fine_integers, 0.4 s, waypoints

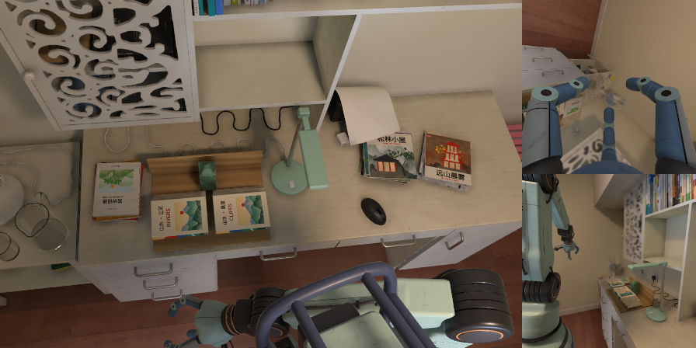R 186 415 408, 23 70 -68, 35 59 73, 60, tips 0 -40 147, 32 18 147, -32 18 147. Base. Camera 33 375 1457, 38 -23 -90, -37 -92 8
18615,41502,40817,6551,27399,12303,5975,0,-4021,14680,3175,1841,14688,-3177,1839,14688,0,0,0

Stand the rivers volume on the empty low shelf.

20400,43472,38812,9875,25239,14898,5297,0,-3545,14633,3076,1743,14675,-3078,1792,14675,8,-8,3
